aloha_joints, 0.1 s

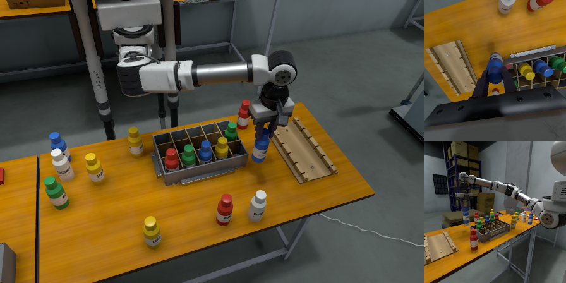R joints 14 112 -83 78 -70 100 68, 737 268 188, 0 0 -100, -1 -100 0, 28. Torso joints 594. Base. Camera 1255 -124 824, -62 28 -73, 34 94 6
[0.242, 1.951, -1.448, 1.365, -1.219, 1.754, 1.190, 0.25, 0.594, 0.000, 0.000, 0.000]

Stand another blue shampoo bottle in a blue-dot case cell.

[0.349, 2.004, -1.364, 1.489, -1.143, 1.790, 1.244, 0.20, 0.594, 0.000, 0.000, 0.000]
